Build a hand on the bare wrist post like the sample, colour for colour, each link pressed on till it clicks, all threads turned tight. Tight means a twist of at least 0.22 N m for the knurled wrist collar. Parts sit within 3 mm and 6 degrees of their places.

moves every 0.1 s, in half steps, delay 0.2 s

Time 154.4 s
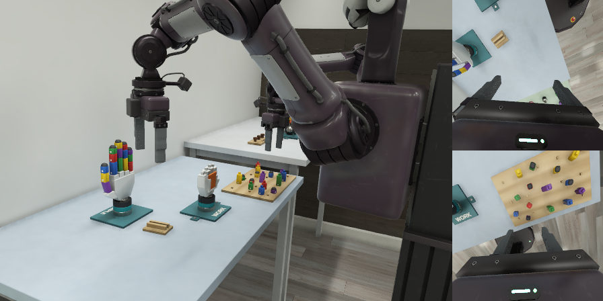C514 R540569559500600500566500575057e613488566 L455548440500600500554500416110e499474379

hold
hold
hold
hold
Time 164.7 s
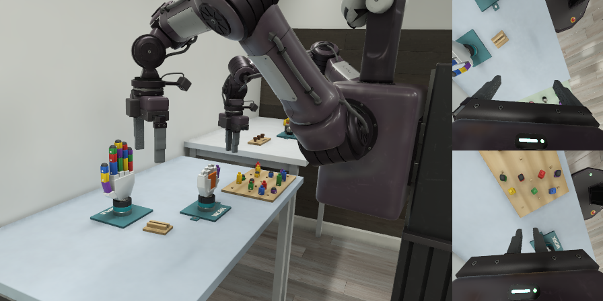C514 R505573559500600500561500421022e577488560 L455547440500600500554500416110e499474379

R548526597500550500500
R548530595500550500500e523520517
R547532593502550500500e515522516
R545532592502550500500e511528515
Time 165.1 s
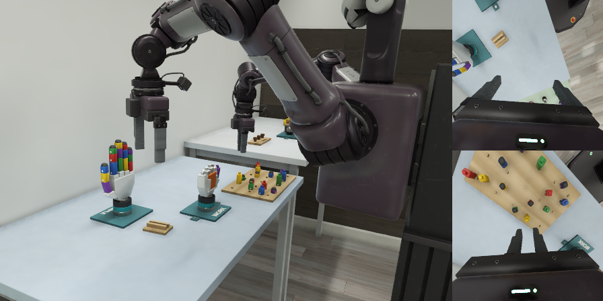C514 R515578581500600499526500404022e586494567 L455547440500600500554500416110e499474379

R547534593500550500500
R545534592500550500500
R545536590502548500500
R544538588502540500500
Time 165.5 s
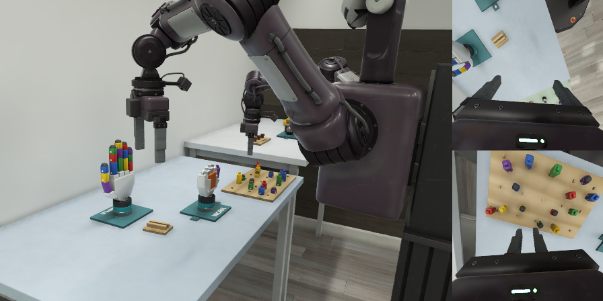C514 R524586602500600500488499401022e591500571 L455547440500600500554500416110e499474379

R541536581500530500500
R531528562500516500500
R521518542
R510506519
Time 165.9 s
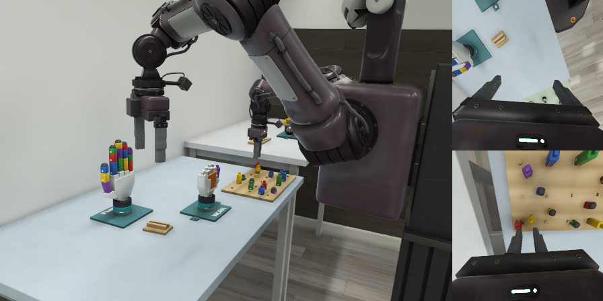C514 R533594621500600499461499408022e589507573 L455547441500600500554500416110e499474379

R503500503502500500500
hold
hold
hold
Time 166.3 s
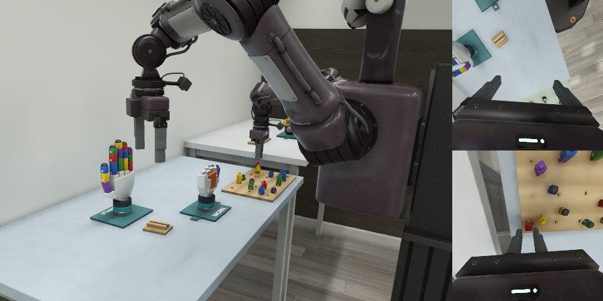C514 R535596625500600500460500408022e587510573 L455547441500600500554500416110e499474379

hold
R501498494
R499498494
hold
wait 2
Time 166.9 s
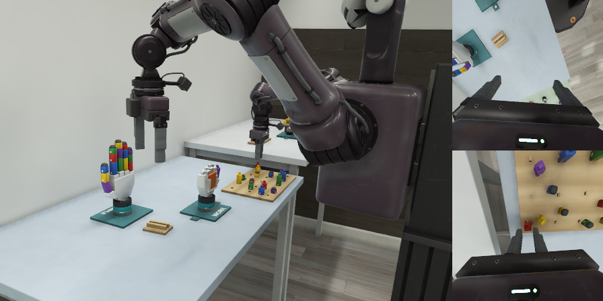C514 R535596625500600500460500408022e587510573 L455547441500600500554500416110e499474379

R503516497
R503534497
R503544497
R500542498500500500478
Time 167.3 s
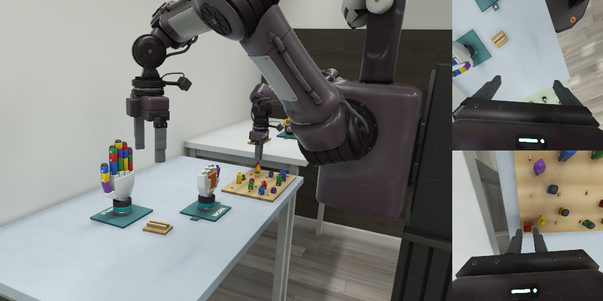C514 R535599625500600500461500408022e587511573 L455547440500600500554500416110e499474379

R502530498
R500516498
hold
hold
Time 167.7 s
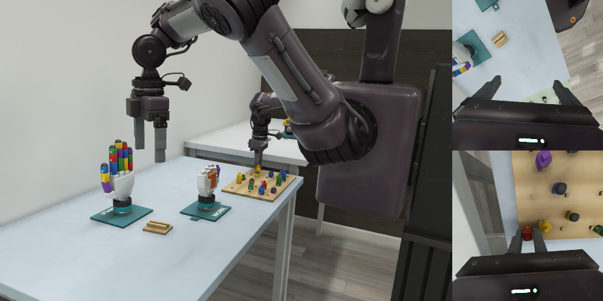C514 R535607625500600500460500408017e586515573 L455547441500600500554500416110e499474379

hold
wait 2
R501482494
R498458489500498500500
R491432475500488500500
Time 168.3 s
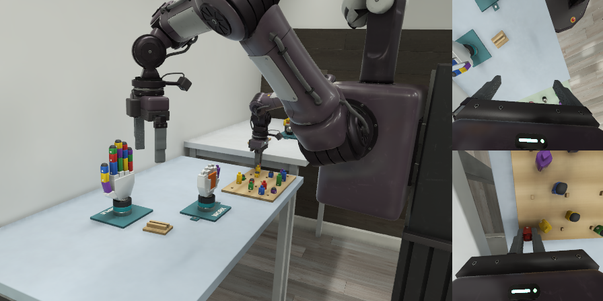C514 R535607625500600500460500408016e586515573 L455547440500600500554500416110e499474379

R484418455500476500500
R475420437500470500500
R470430425500466498500
R465442418500464498500
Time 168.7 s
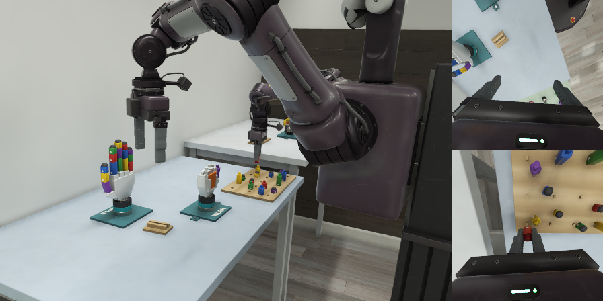C514 R532594620499600500469500405016e589508573 L455547441500600500554500416110e499474379

R462450415498464500500e491468488
R460456413498464500500e485466484
R459460409500464500500e480460479
R460464407500466500500e477462476
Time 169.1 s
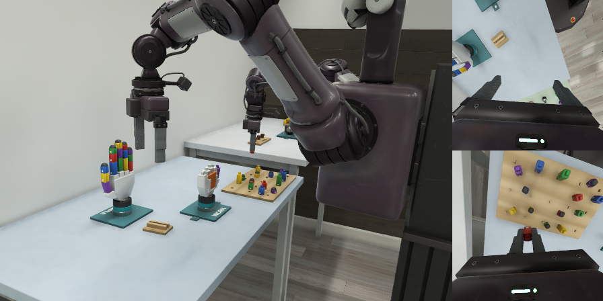C514 R525581603500600500496500400016e591500571 L455547441500600500554500416110e499474379

R462466407500466500500e472468477
R459470409500464500500e467464472
R457474408498464500500e462466469
R458478406498464500500e460476470
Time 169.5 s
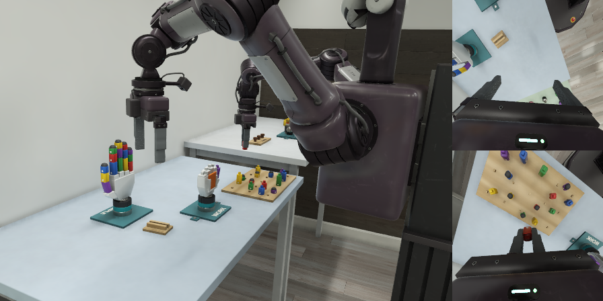C514 R516573583500600501522501403016e588492566 L455547440500600500554500416110e499474379

R458480406500464500500e460482470
R460480407500464500500e456484467
R460482407498466502500e454486467
R458486404498466502500e451488462
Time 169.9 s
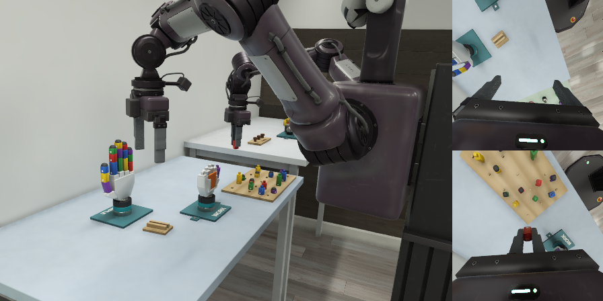C514 R506568562500600501549500413016e580485560 L455547440500600500554500416110e499474379

R458488404500464500500
R458492406500464500500
R458494406500464500500
R458498406500464502500
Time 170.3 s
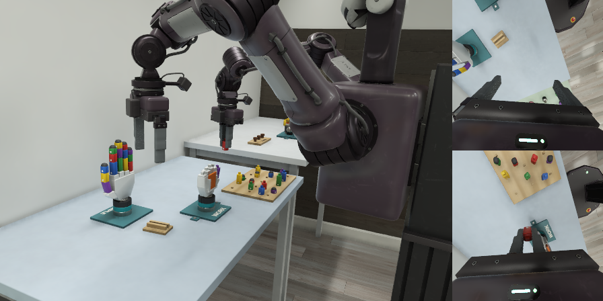C514 R496565541500600500570500429016e570482551 L455547440500600500554500416110e499474379

R460504407500466502500e447498443
R461514411500474500500
R465522420498484500500
R478528446498492502500
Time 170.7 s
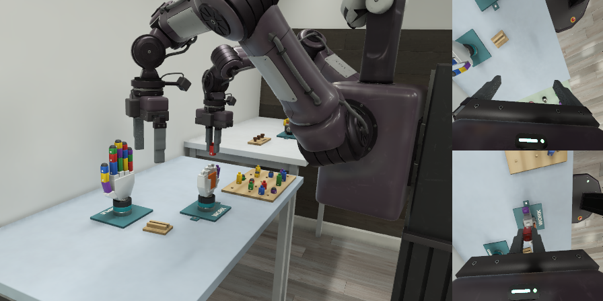C514 R487565520500600501587500451016e559481540 L455547440500600500554500416110e499474379

R490528471
R498516489
R502504498
hold
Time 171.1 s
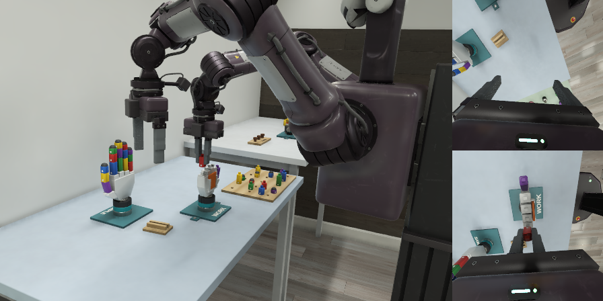C514 R481571507500600500591500458016e551485533 L455548440500600500554500416110e499474379

hold
hold
hold
R505498503
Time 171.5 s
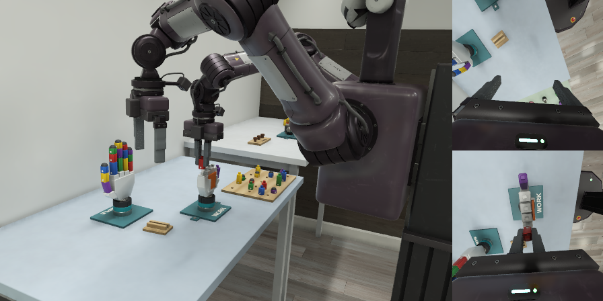C514 R481572507500600500590500457016e551485533 L455547440500600500554500416110e499474379

R505498505
hold
hold
hold
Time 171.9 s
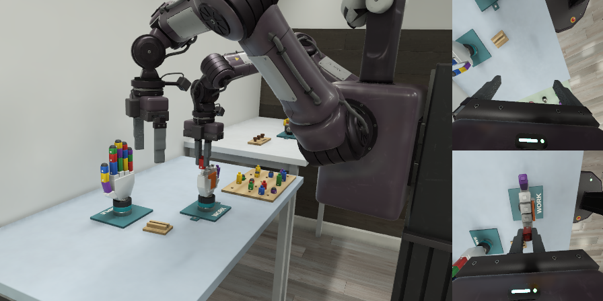C514 R481572508500600500591500457016e551485533 L455547440500600500554500416110e499474379

R504508501
R506514501
R504514501
R502510500
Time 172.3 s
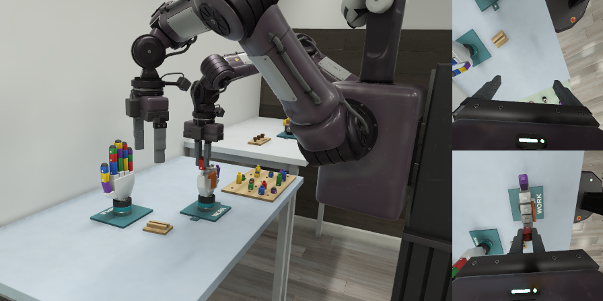C514 R481573508500600500591500457016e551486533 L455547440500600500554500416110e499474379

R504508501
R504508501
R502508500
hold
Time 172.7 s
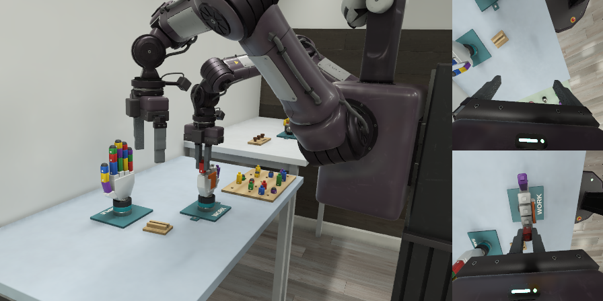C514 R481575508500600500590500457016e550487534 L455547440500600500554500416110e499474379

hold
R504498501
R504500501
R504508501500498500500
R502518500
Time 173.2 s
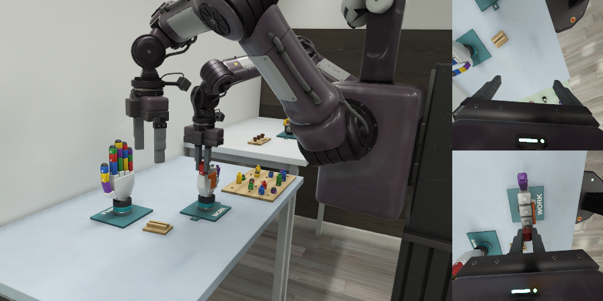C514 R481576508500600500590500457016e550487534 L455547440500600500554500416110e499474379

R502526500
R504532501
R504534501500500498500
hold
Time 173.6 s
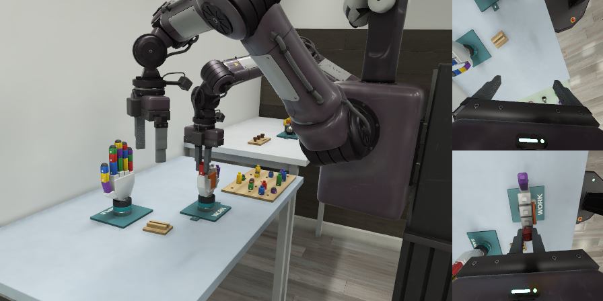C514 R481576508499600500591501458016e550488534 L456547440500600500554500416110e499474379

hold
R504516501500500498511
R504502501
R504500501500500500500
hold
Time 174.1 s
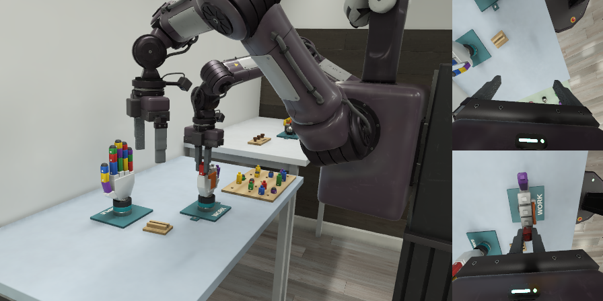C514 R481576508500600500591500458016e549488534 L455548440500600500554500416110e498474379

R504496499
hold
hold
hold
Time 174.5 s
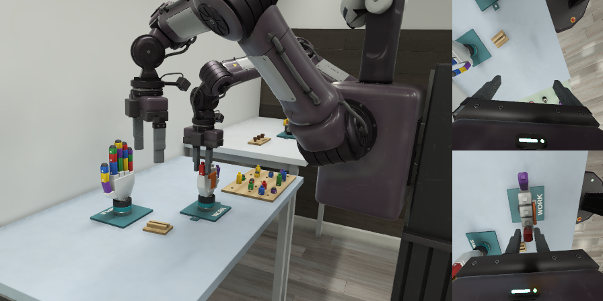C514 R481577508500600500591500458027e550488534 L455547440500600500554500416110e499474379

hold
R505478503e504486491
R508456510
R518450531
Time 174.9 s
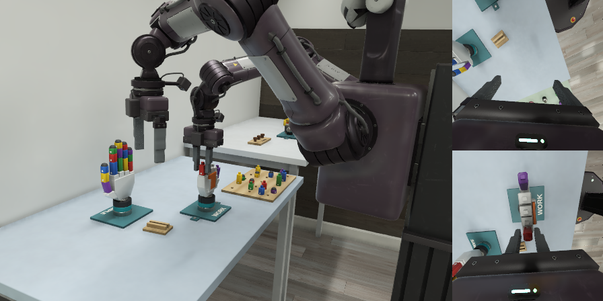C514 R481576508500600500591500458027e550488534 L455547440500600500554500416110e499474379

R528460556
R539482581
R547502593
R548518597e544502549
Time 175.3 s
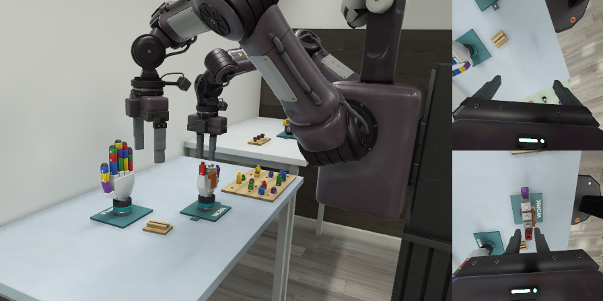C514 R484567514500600500591500458027e556482537 L455547440500600500554500416110e499474379

R546526595e541506544
R545532592e539512546
R545536592e535518543
R545540590500502500500e534520539
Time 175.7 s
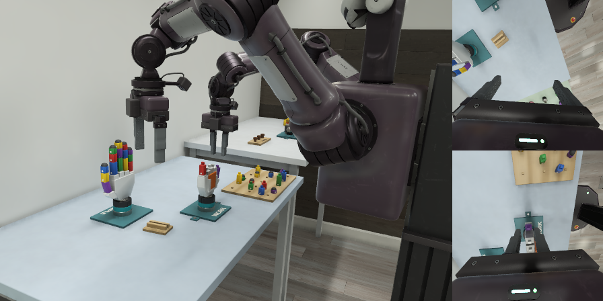C514 R493570535500600500591500458027e566482548 L455547440500600500554500416110e499474379

R545542590e531532542
R543544590e529540544
R542548587e526540537
R541550583e525546534
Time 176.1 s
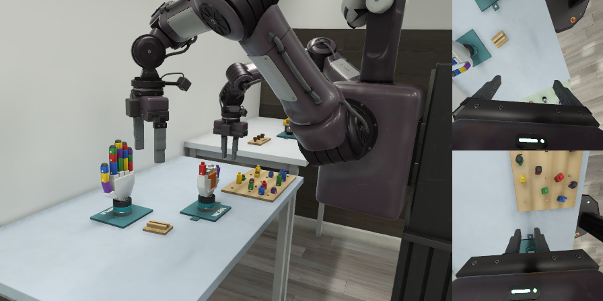C514 R502579555500600500590500457027e575487558 L455547440500600500554500416110e499474379

R538550576e520544529
R528542558e512536521
R517530535e505532515
R509514514e500520508
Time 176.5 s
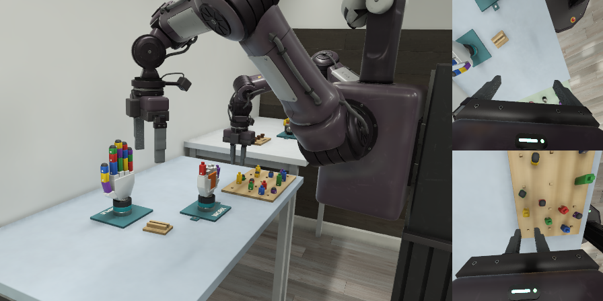C514 R511590574500600499590500457027e582496566 L455547440500600500554500416110e499474379

Re495510503
R501498496
hold
hold
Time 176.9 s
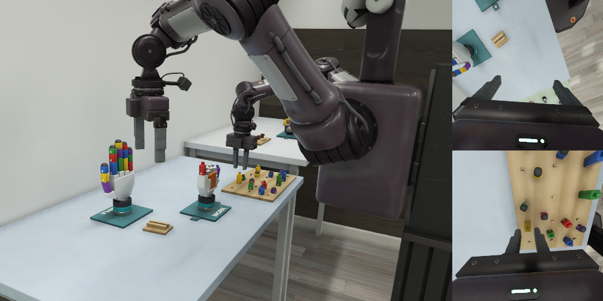C514 R513594579500600500590500457027e583501569 L455547441500600500554500416110e499474379

hold
hold
R500498498
hold
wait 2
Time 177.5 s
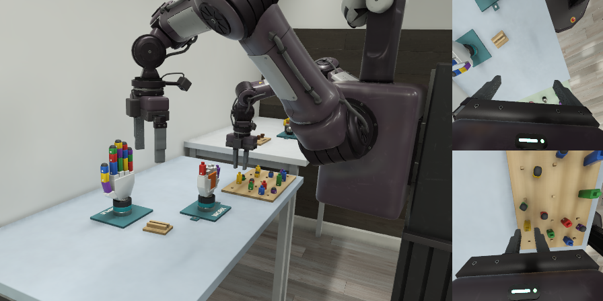C514 R513595579500600500590500457027e583501569 L455547440500600500554500416110e499474379

R502518498
R503538497500498500500
R502550498e488538508
R500552500500500500473e488542508
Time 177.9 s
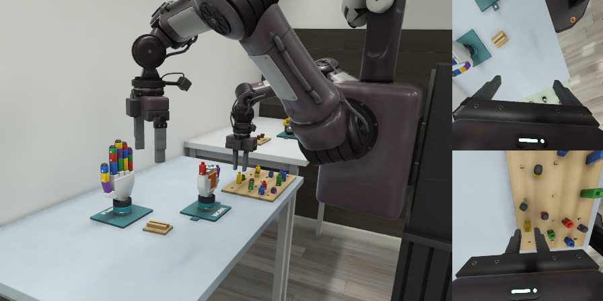C514 R513597579500600500590500457027e583501569 L455547440500600500554500416110e499474379

R502538500
R500518498
hold
R502500498
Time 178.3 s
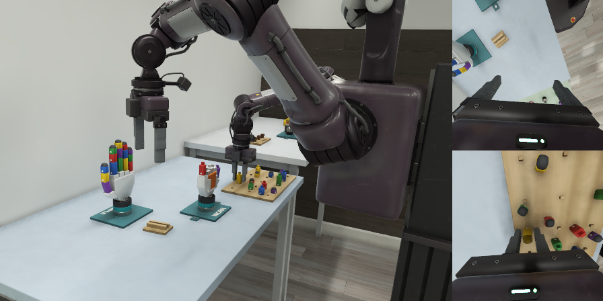C514 R513607579501600500591499458027e581508571 L455547441500600500554500416110e499474379

hold
hold
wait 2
R500476498
R499452494
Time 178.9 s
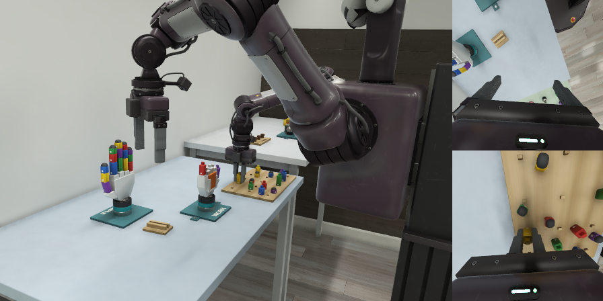C514 R513607579500600500591500458017e581509571 L455547440500600500554500416110e499474379

R494426480
R489412467
R479410448e484454478
R474420435e474450469
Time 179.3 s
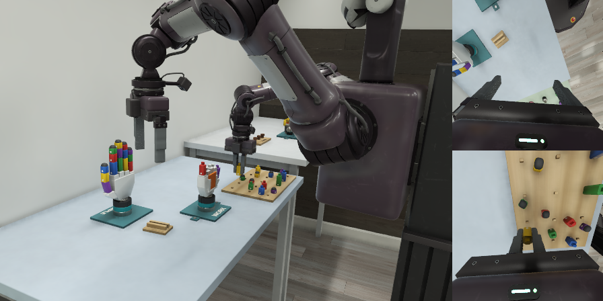C514 R512596576500600500591500458017e583505570 L455547441500600500554500416110e499474379

R468428425e467450464
R463438418e462452459
R461450411e457456455
R461458409e455466455
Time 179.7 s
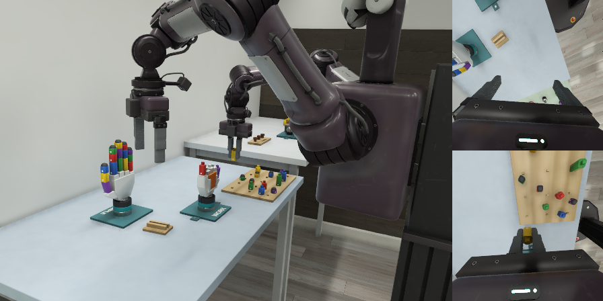C514 R505579561500600500591500458017e579494564 L455547440500600500554500416110e499474379

R460462407e454468449
R460468407e453474446
R460476405e450486448
R459484402e450488441
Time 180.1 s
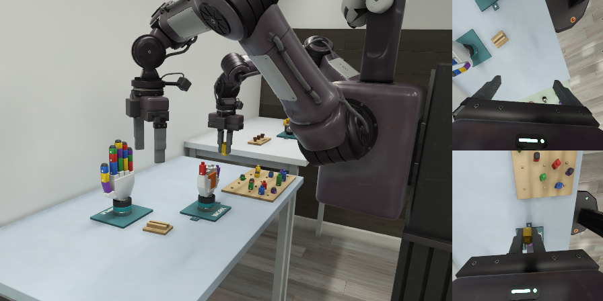C514 R496570541500600500591500458017e570485554 L455548440500600500554500416110e499474379

R458494404e449490437
R463502412e451500444
R473512437
R486520464
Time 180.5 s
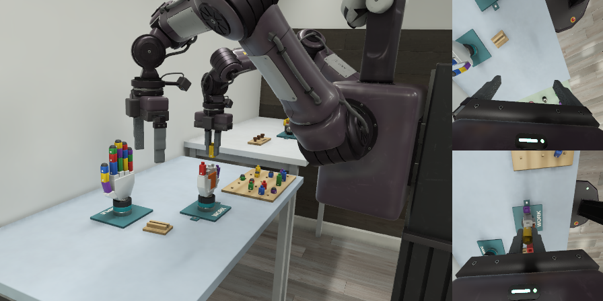C514 R486567520501600500591500458017e560481541 L455547440500600500554500416110e499474379

R497514487500500502500
hold
R504498501
hold
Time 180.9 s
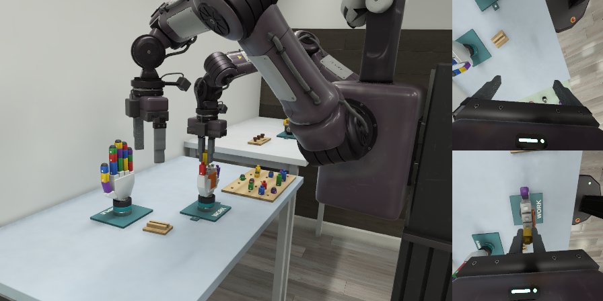C514 R483570512500600500591500458017e554483536 L455547440500600500554500416110e499474379

hold
R502506500
R503514503
R503514503
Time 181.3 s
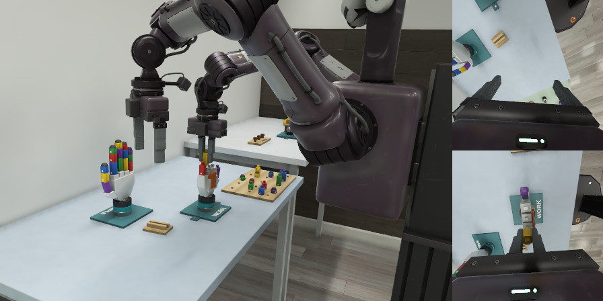C514 R483570512500600500591500458017e554483536 L455547440500600500554500416110e499474379

R504510501
R504508499
R504510499
hold
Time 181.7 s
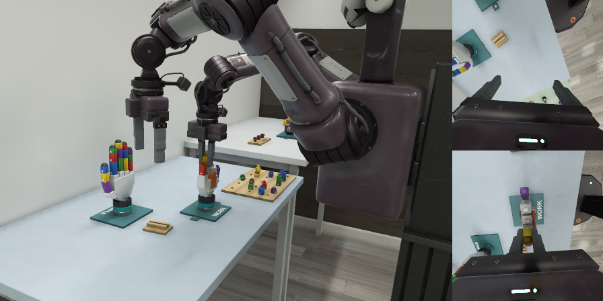C514 R483573513500600500591500458017e553485537 L455547440500600500554500416110e499474379

hold
R504504501
R504498501
R502498500
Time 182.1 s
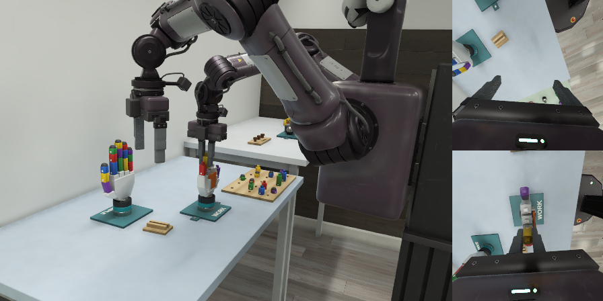C514 R483573513500600500591500458017e553485537 L455547440500600500554500416110e499474379

R502500500
R502504500
R502506500
R502504500
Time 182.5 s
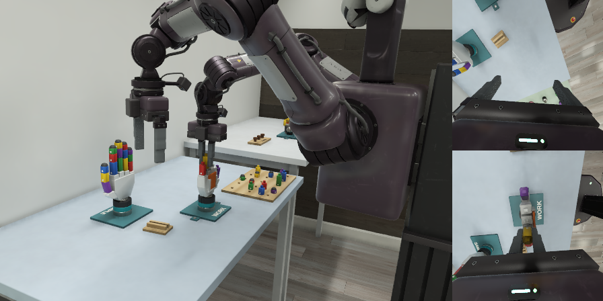C514 R483573513500600500591500458017e553485537 L455547440500600500554500416110e499474379

hold
hold
R502508498
R500518498
R500524498
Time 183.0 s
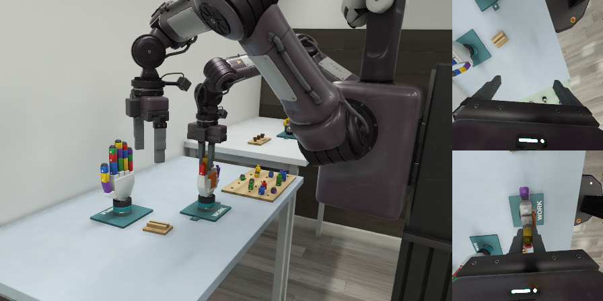C514 R483574513500600500591500458017e553486537 L455547440500600500554500416110e499474379

R500530498
R500532498
R500530498
hold
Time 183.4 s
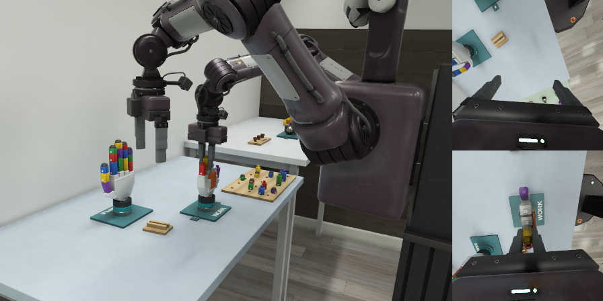C514 R483575513499600501590501457017e552486537 L456547440500600500554500416110e498473379

hold
R500514498498498500510
R500502498
R500500498
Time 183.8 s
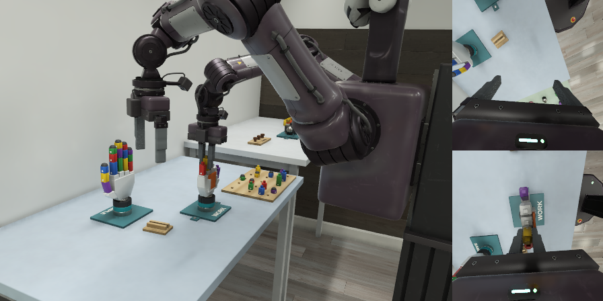C514 R483575513500600501590501457017e552487537 L455547440500600500554500416110e498474379

hold
R505496497500500500500
hold
hold
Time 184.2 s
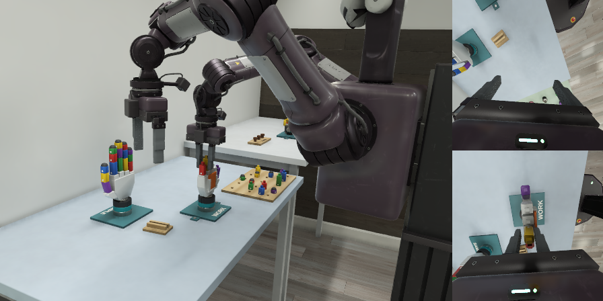C514 R482575512500600500591500458027e552487537 L454548440500600500554500416110e499474379

hold
hold
hold
R504500501
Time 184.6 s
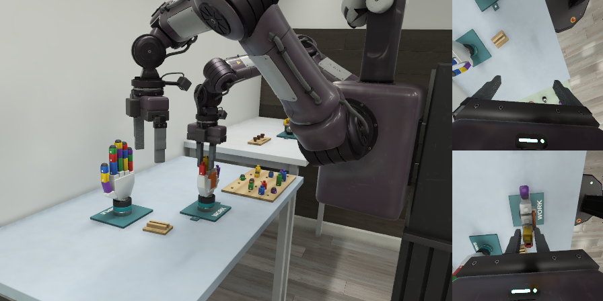C514 R483575512500600500591500458027e553486537 L455547440500600500554500416110e499474379

hold
hold
hold
R505500503
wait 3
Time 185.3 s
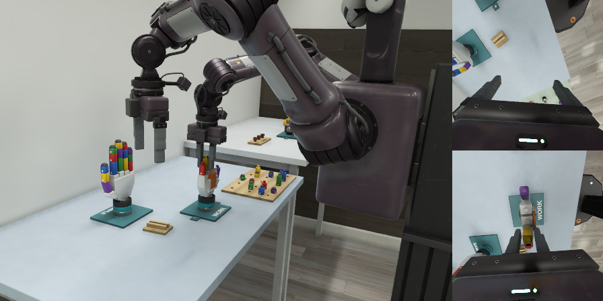C514 R483575513500600500591500458027e553486537 L455547440500600500554500416110e499474379

R504476501
R505450503e511474486
R517428514
R533422526
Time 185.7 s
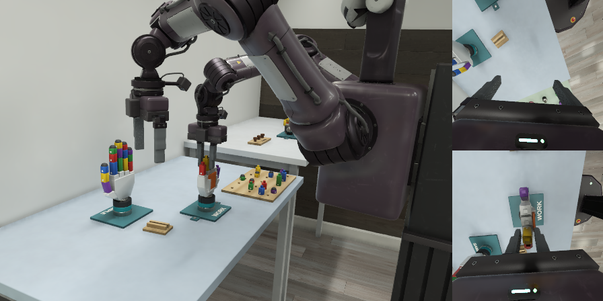C514 R483573513500600500591500458027e553485537 L455547440500600500554500416110e499474379

R551436546e558454513
R568462563e569462528
R578490571e571484547
R580510574e568500554
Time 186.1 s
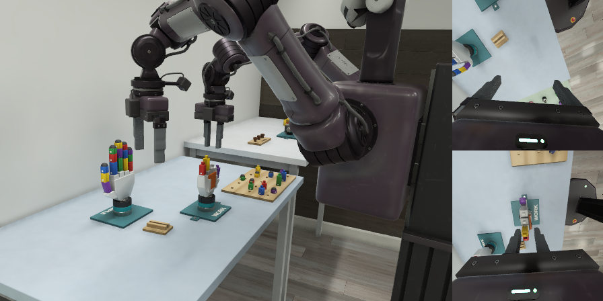C514 R489558519500600500591500458027e563476538 L455547440500600500554500416110e499474379

R578524573500498500500e566508554
R576532571e564518553
R577538569e560528553
R577542569
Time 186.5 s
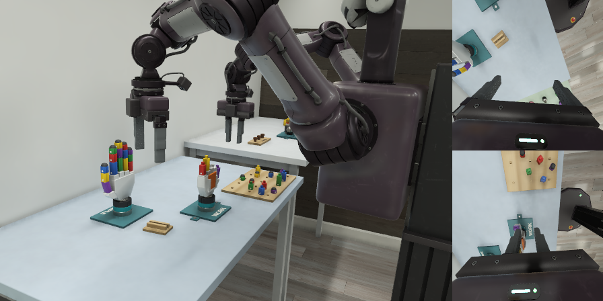C514 R506559535499600500591500458027e580474550 L455547440500600500554500416110e499474379

R573546568
R571550565
R571550565
R571552565
